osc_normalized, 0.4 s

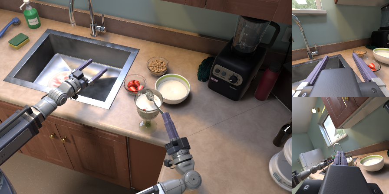R 735 30 1143, 12 95 29, 87 4 -49, 1. L 626 464 1062, 89 46 -5, 46 -89 0, 80. Camera 387 -485 2013, 29 56 -78, 89 -45 1

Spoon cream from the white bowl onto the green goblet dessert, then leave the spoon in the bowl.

[0.062, -0.001, -0.012, 0.055, 0.420, 0.066, 1.00, 0.000, 0.000, 0.000, 0.000, 0.000, 0.000, -1.00]
